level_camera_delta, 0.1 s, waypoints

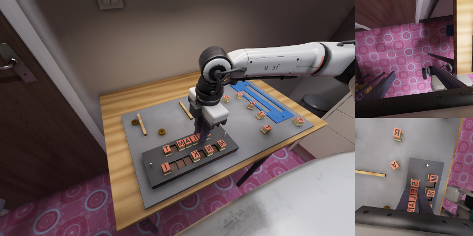R 80 405 293, 0 100 0, 41 0 -91, 23. L -418 320 34, 0 100 0, 90 0 43, 128. Base. Head -25 47. Camera 460, 0 73 68, 100 0 0

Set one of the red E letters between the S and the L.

R499501500500500500508 L501500501500501500500 B500500500 E501500
